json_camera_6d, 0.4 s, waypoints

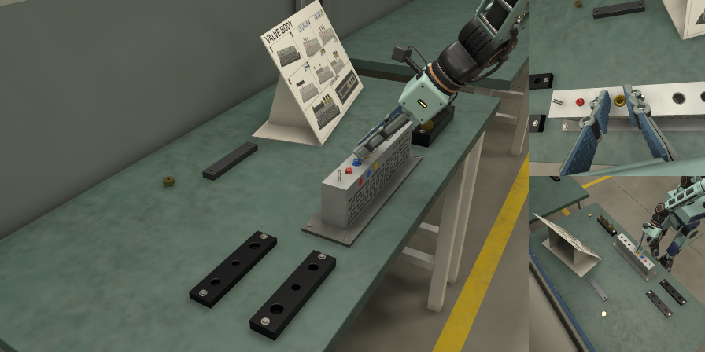R 198 -59 960, -55 56 62, 39 -49 78, 25. Base. Camera 1410, -5 -86 -51
{"arm": {"position": [0.198, -0.059, 0.960], "rotation": [-0.739, -0.672, -0.049, 0.392, -0.487, 0.781], "gripper": 0.025}, "base": [0.000, 0.000, 0.000]}

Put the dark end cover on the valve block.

{"arm": {"position": [0.196, -0.082, 0.950], "rotation": [-0.734, -0.679, -0.005, 0.432, -0.472, 0.769], "gripper": 0.057}, "base": [0.000, 0.000, 0.000]}
